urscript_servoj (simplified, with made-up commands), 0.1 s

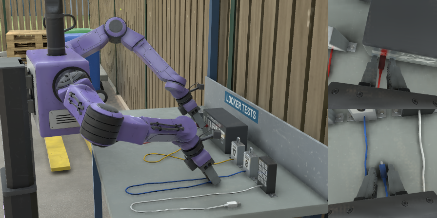R joints 117 95 42 125 37 57 30, 472 -384 899, 54 0 -84, 0 -100 0, 25. L joints 121 3 31 86 88 32 66, 643 65 936, 53 -7 -84, -12 -99 0, 23. Torso joints 777. Base. Camera -169 -1589 1506, 35 90 -27, 93 -36 0
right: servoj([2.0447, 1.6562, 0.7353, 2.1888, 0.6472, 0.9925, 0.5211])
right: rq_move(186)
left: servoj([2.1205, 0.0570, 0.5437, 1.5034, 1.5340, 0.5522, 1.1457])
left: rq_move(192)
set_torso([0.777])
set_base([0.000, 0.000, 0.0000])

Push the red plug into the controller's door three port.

right: servoj([2.0448, 1.6537, 0.7352, 2.1877, 0.6481, 0.9925, 0.5224])
right: rq_move(254)
left: servoj([2.1234, 0.0571, 0.5422, 1.5089, 1.5304, 0.5505, 1.1529])
left: rq_move(178)
set_base([0.000, 0.000, 0.0002])
